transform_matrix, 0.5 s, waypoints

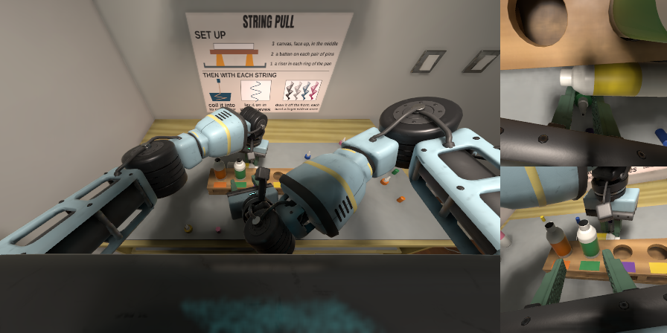R 399 19 1010, 85 25 -46, 27 -96 -2, 51. L 578 -7 886, 1 1 -100, 28 96 1, 23. Base. Head 0 50. Camera 128 0 1407, 64 0 -77, 0 -100 0
right matrix: 0.444 0.272 0.854 0.399 0.107 -0.962 0.251 0.019 0.890 -0.021 -0.456 1.010; gripper: 0.051
left matrix: -0.959 0.283 0.009 0.578 0.283 0.959 0.007 -0.007 -0.007 0.009 -1.000 0.886; gripper: 0.023
base: 0.000 0.000 0.000
head: 0.001 0.879

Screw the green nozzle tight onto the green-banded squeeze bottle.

right matrix: 0.443 0.272 0.854 0.423 0.106 -0.962 0.252 0.019 0.890 -0.021 -0.455 0.968
left matrix: -0.995 0.100 0.010 0.568 0.100 0.995 0.001 -0.007 -0.010 0.002 -1.000 0.946; gripper: 0.018
